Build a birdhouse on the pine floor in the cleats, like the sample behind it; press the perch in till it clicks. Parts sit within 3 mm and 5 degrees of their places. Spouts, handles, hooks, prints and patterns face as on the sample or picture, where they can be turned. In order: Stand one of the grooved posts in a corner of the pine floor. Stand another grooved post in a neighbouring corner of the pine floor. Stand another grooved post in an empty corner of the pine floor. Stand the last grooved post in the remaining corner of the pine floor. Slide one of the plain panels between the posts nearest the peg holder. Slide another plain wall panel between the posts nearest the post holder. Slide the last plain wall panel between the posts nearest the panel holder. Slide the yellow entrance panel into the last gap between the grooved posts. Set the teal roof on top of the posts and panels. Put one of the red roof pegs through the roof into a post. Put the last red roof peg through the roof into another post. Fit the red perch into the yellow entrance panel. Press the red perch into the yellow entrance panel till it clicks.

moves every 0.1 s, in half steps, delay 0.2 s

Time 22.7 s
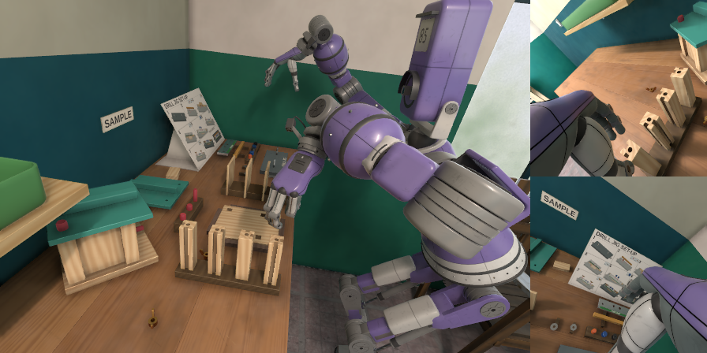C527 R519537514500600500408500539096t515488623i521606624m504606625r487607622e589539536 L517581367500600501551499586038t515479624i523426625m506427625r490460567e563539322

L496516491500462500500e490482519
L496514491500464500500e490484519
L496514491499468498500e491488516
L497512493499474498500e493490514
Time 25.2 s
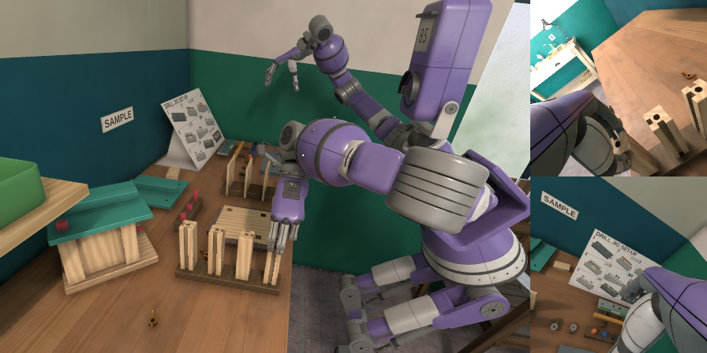C527 R519537514500600500408500539096t515488623i521606624m504606625r487607622e589539536 L516595365500600500513500599023t515471624i523433625m506433624r490459559e558537328

L500478500r500499498
L498464505
L498458516
L493468542e484474536
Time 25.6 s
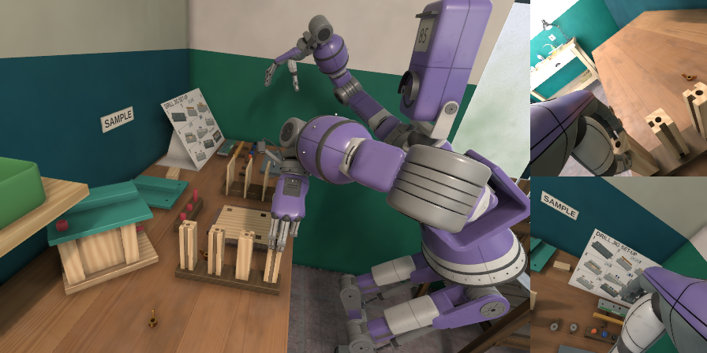C527 R519537514500600500408500539096t515488623i521606624m504606625r487607622e589539536 L515590366500600500513500599023t515471624i523433625m506433625r490458556e558536328

L488484572e466476561
L476498591e454482580
L464504600502500499500e453486592
L456506601
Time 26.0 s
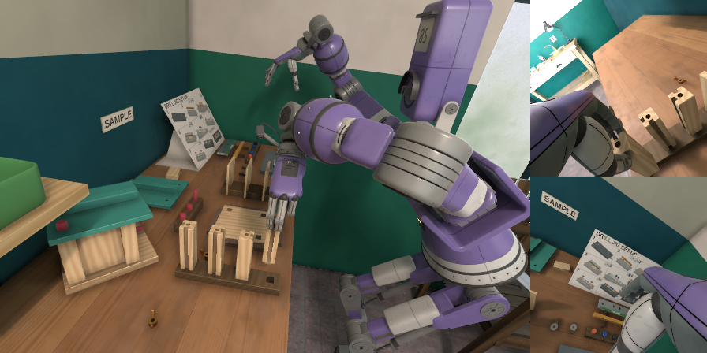C527 R519537514500600500408500539096t515488623i521606624m504606625r487607622e588539536 L512587381500600500513500599023t515471624i523433625m506433625r490458556e552531339

L452506596e463492603
L448506598e471492611
L448504596e476500613
L447504599
